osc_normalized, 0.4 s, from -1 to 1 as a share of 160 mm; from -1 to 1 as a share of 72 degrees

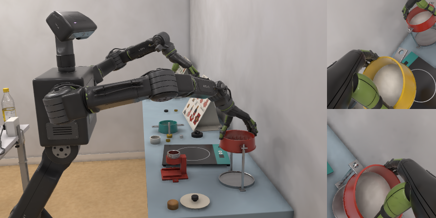R 665 1 192, 1 -1 -100, 95 32 1, 96, tips 16 -25 117, 21 114 119, 4 116 121, -12 112 119, -28 106 101. L 489 301 357, 0 2 -100, -94 35 0, 96, tips 15 18 120, 21 -111 121, 5 -112 122, -12 -109 121, -28 -105 101. Base. Camera 289 -1299 664, 6 96 -26, 100 -7 -3

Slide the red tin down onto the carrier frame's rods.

[0.004, -0.004, -0.042, 0.002, -0.005, 0.000, -1.00, 0.000, 0.000, 0.000, 0.000, 0.000, 0.000, 0.000, 0.000, 0.000, 0.000, 0.000, 0.000, 0.000, 0.000, 0.000, 0.000, 0.000, 0.000, 0.000, 0.000, 0.000, -1.00, 0.000, 0.000, 0.000, 0.000, 0.000, 0.000, 0.000, 0.000, 0.000, 0.000, 0.000, 0.000, 0.000, 0.000, 0.000, 0.000, 0.000, 0.000]
